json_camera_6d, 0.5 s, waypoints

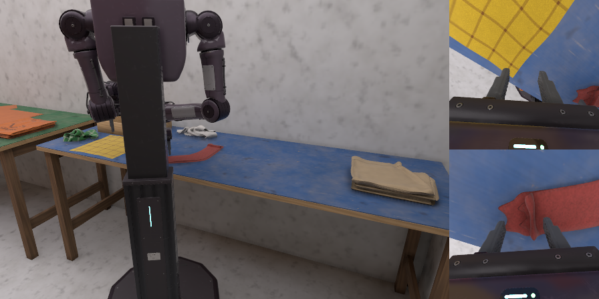R -305 17 1494, 4 94 35, 99 -8 10, 60. L -540 -104 1555, -1 94 35, 99 -4 12, 46. Base. Camera 576, 0 -94 -35
{"right": {"position": [-0.305, 0.017, 1.494], "rotation": [-0.125, -0.344, 0.930, 0.991, -0.084, 0.102], "gripper": 0.060}, "left": {"position": [-0.540, -0.104, 1.555], "rotation": [-0.123, -0.347, 0.930, 0.992, -0.036, 0.117], "gripper": 0.046}, "base": [0.000, 0.000, 0.000]}

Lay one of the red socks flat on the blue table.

{"right": {"position": [-0.303, 0.041, 1.503], "rotation": [-0.125, -0.344, 0.930, 0.991, -0.084, 0.103], "gripper": 0.060}, "left": {"position": [-0.540, -0.104, 1.555], "rotation": [-0.123, -0.347, 0.930, 0.992, -0.036, 0.118], "gripper": 0.046}, "base": [0.000, 0.000, 0.000]}
